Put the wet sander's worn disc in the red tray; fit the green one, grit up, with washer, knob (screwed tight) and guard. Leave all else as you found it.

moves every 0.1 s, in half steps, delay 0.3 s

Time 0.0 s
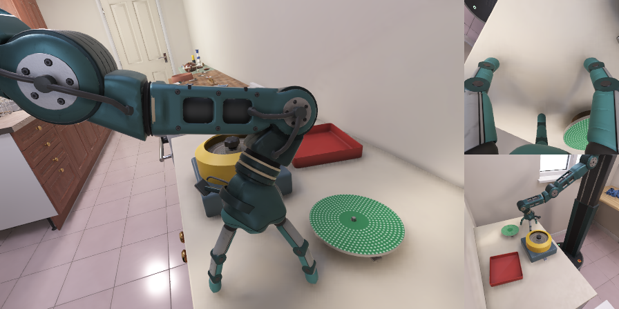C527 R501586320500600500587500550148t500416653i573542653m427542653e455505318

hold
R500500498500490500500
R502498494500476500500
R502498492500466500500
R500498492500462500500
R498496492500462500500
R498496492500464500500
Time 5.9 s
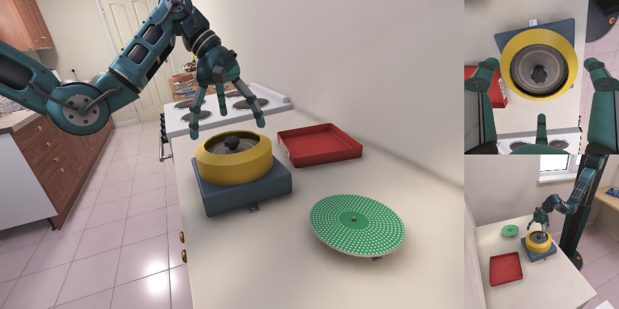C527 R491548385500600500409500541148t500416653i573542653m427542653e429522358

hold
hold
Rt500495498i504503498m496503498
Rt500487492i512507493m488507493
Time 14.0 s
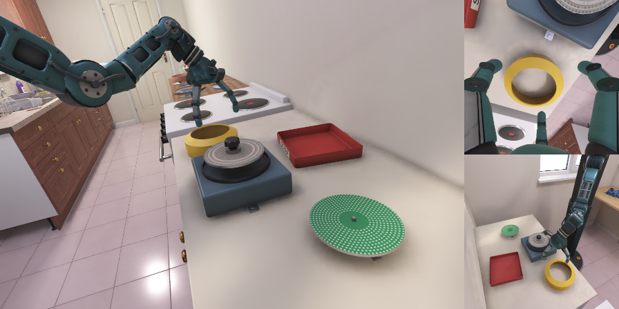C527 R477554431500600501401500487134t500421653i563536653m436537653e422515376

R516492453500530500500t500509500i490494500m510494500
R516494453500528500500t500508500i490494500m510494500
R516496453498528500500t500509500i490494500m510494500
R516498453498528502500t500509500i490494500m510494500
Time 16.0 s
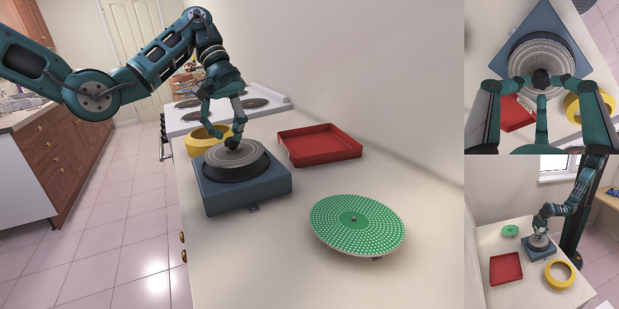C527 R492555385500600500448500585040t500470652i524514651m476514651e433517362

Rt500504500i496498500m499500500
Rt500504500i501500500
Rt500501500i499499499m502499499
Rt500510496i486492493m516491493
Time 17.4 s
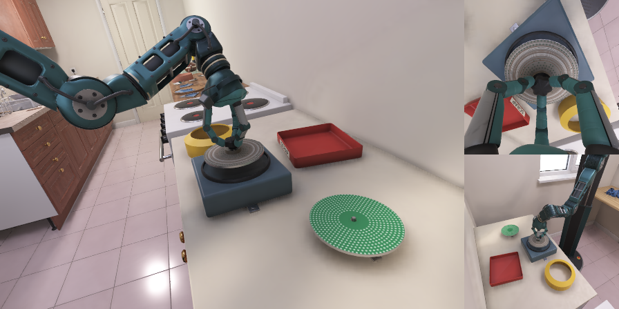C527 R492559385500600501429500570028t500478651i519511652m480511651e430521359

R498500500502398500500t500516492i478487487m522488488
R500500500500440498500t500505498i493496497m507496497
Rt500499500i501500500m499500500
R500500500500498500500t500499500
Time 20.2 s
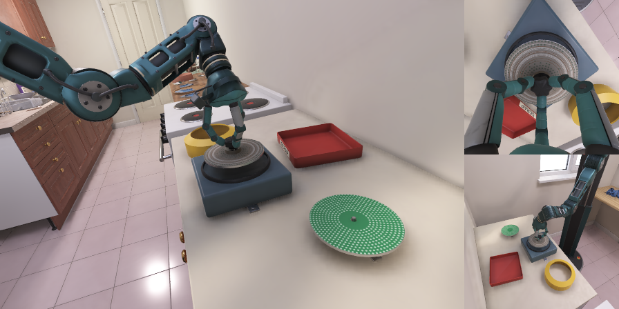C527 R492559385500600500453500588029t500477651i519511651m480512651e433517362

R500496502500474500500t500518491i476487486m523487486
R500496502500444500500t500517492i478487487m522488488
R500496502502412500500t500516493i479488488m521488489
R500496502502394500500t500515493m520489489
R500496502500388498500i480489489m519489490
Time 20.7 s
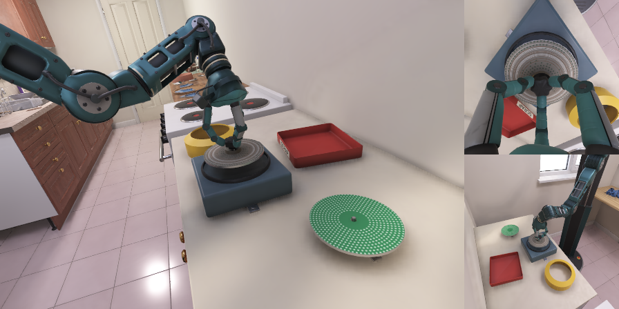C527 R492559385500600500446500584029t500477651i519511651m480512651e432518361

R500498502500386498500
R500498502502388498500t500514494i482490490m518490491
R500496502502418498500t500507497i491495496m509495496
R500496502502464500500t500499500i499500500m500500501
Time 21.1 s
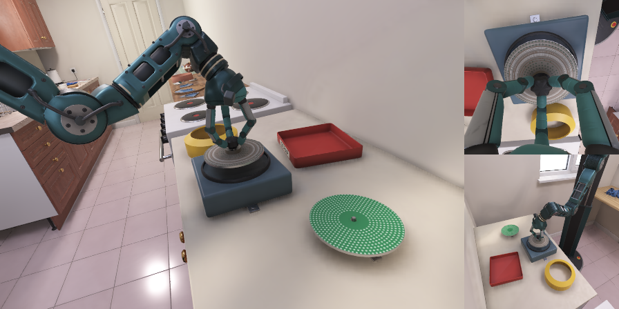C527 R492559385499600499404499527029t500477651i519511652m480512651e426526354

R500498502500502500500i501500500m499500500
R500498502500524500500t500498500i501500500m499501500
R498500500500554500500t500498500i501501499m499501499
R498502500500586502500t500497500i501501499m498501499
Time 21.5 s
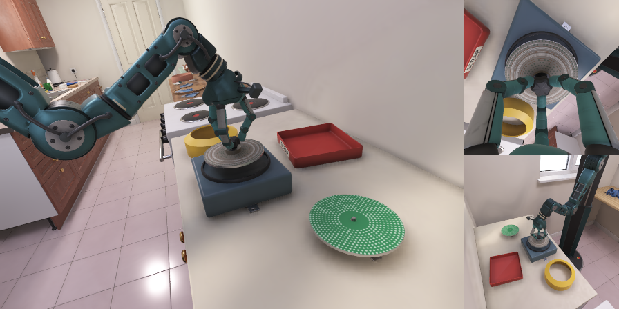C527 R492559385500600500405500470030t500477651i520512652m479512652e424528349

R498502500500606502500t500499500
R500500500498612500500t500499501i501501501m499501501
R500500500498612500500t500503501i497498501m502499501
R500500502498612500500
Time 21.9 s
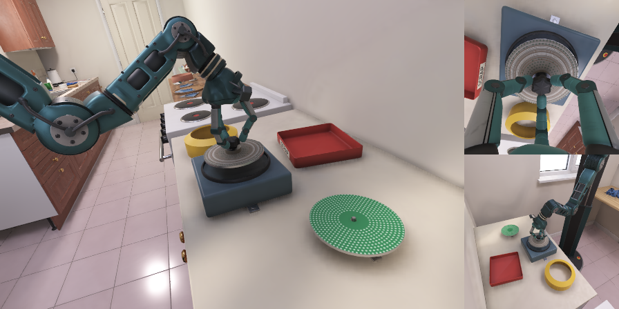C527 R492559385500600500400500507036t500473652i523513652m478513652e425527352

R502498500498582500500t500505500i496497500m504498500
R502498500500538500500t500500499i495497500m504498500
R500500500500500500500t500501499i498499499m501500500
R498500500500474500500t500508497i490494495m508495496
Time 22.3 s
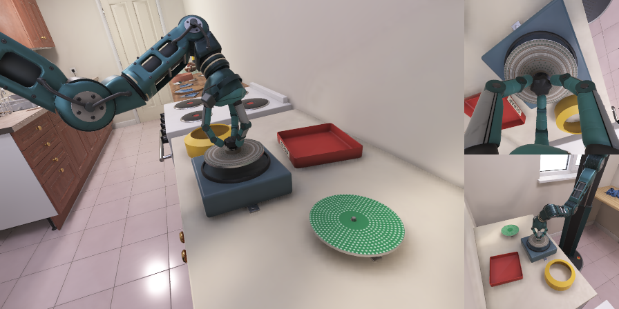C527 R492559385500600500439500579034t500474653i522512653m478513652e431519360

R500500500500444500500t500514495i483490491m515491492
R500500500500412500500t500516494i481489490m518490490
R500498500500394500500
R500498500502390500500i481489490m518489491
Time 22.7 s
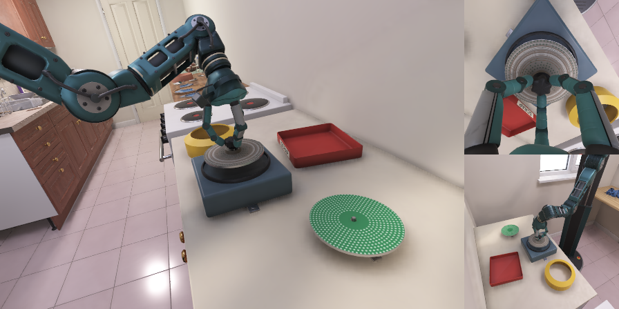C527 R492558385500600500449500586033t500475652i521512653m479512653e432518361

R500500500502390500500t500516493i480488489m519489490
R500500500500388500500i480489489
R500498502500418498500t500508497i490495496m509495496
R500498502502464500500t500499500i500500501m499500500
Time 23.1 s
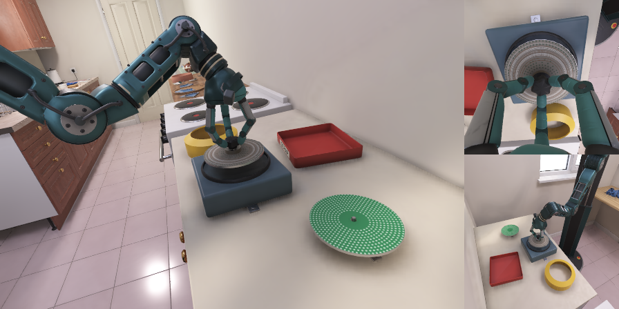C527 R492558385499600500404499526029t500477652i520511652m480512652e426526354

R500500502502502500500i501500500
R500500502500524500500t500498500i501501500m499501500
R500500500500552500500t500498500i501501499m499501500
R498502500500586502500t500497500i502501499m497502500
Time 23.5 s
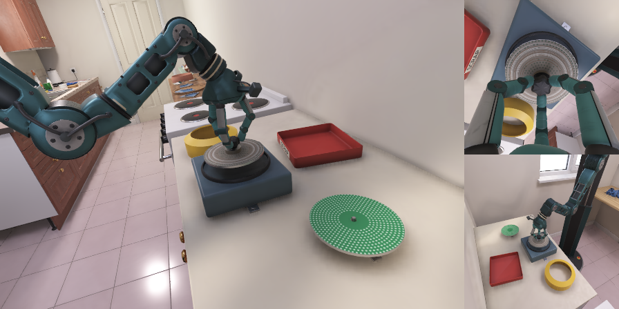C527 R492558385500600500405500470031t500476652i520512653m479512652e424528349

R498502500500606502500t500497500i503502499m496502500
R500500502498612500500t500499500i499500500m500500501
R502498502498612500500t500505500i496498500m504498500
R502498502500610500500t500505500i496498500
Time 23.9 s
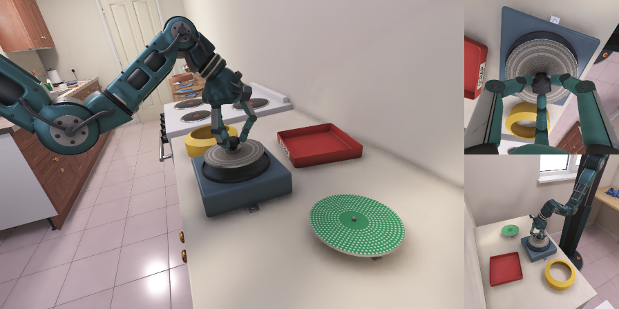C527 R492559385500600500400500508036t500473652i522513653m477513652e425527352

R502498500500582500500t500505500i496497500m505497500
R500500500498538500500t500500499i499500500m505497500
R498500500498500500500t500504498i495497498m504498498
R498500500500474500500t500510496i487492494m512493494
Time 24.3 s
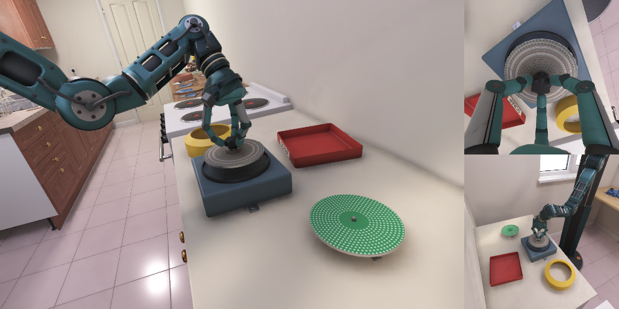C527 R492558385500600500439499579034t500474653i522512653m478512653e431519360

R498500500500444500500t500514495i484491492m514492492
R500500500502412500500t500514494i483490491m516491491
R500500500502394500500t500512496i485491493m514492493
R498498500500390500500t500513495i483490492m515491492
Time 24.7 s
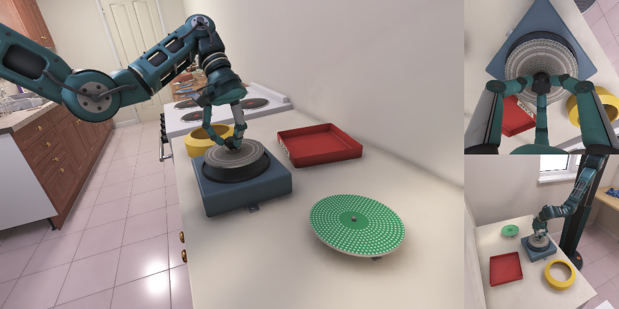C527 R492558385500600500445500584031t500475652i521512653m480512653e432518361

R500498500500390498500t500515494i481489490m517490491
R500500500500388500500t500516493m518490490
R500498500502418498500t500507497i490494496m509495496
R500498500502464498500t500499500i500500501m500500501
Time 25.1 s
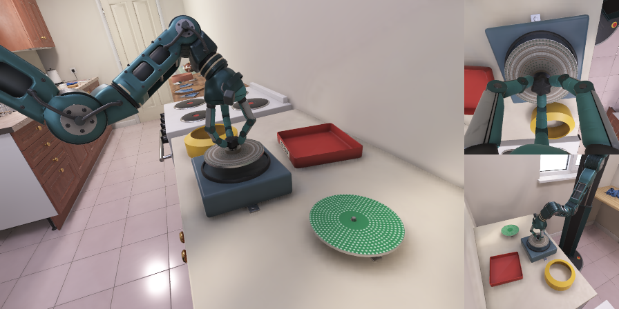C527 R492558385499600500404499526030t500476652i520512652m481511652e426525354

R500500500500502500500t500498500i501500500m499501500
R502500500500524502500t500498500i501501500m499501500
R500500500500552502500t500498500i502501499m499501499
R500502500500586500500t500497500i502501499m498501499
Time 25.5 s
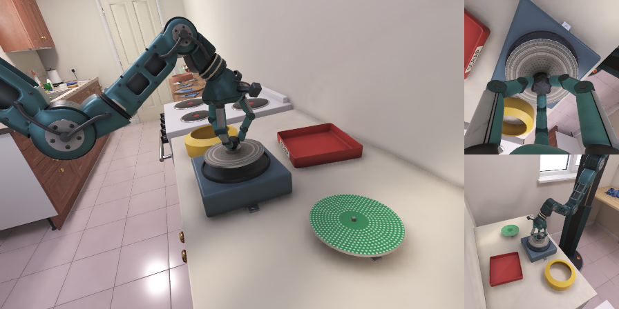C527 R492558385501600500405501470031t500476652i521512653m480512652e424528349

R500502500500606500500t500497500i503502499m497502499
R500500502500612500500t500501500i500500501m499500500
R500498502498612500500t500505500i496498500m503498501
R500498502498610500500i496498500m503498501
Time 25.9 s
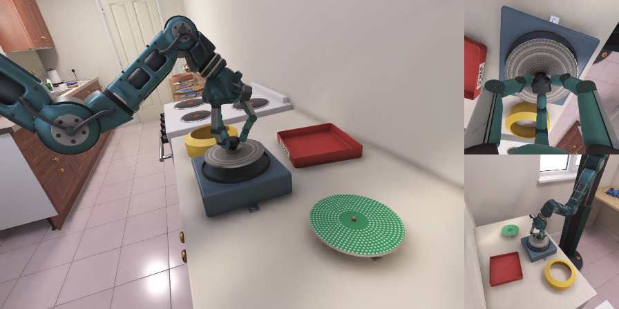C527 R492558385500600500400500508036t500473652i523513652m478513652e425527352

R502498500498582500500t500505500i495497500m504498500
R500500500500538500500t500501500i499500500m501499500
R498500500500500500500t500507497i491495496m509495496
R498500500500474500500t500511495i485491492m514492493
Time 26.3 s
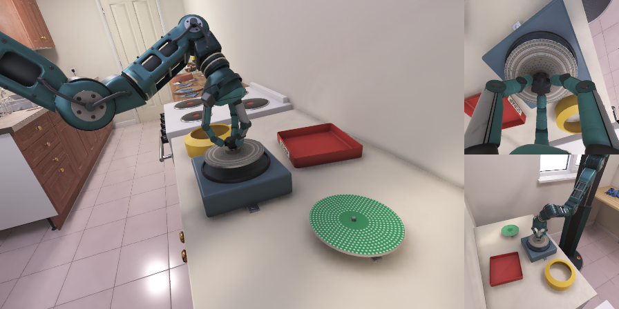C527 R492558385500600500439500579034t500474653i522513653m478513653e431519360

R500500502500444500500t500512495m515491492
R500500502500412500500i485491492m516491492
R498498500500394500500t500513495i484491492m516491492
R498498500502390500500t500514494i482490491m518490491
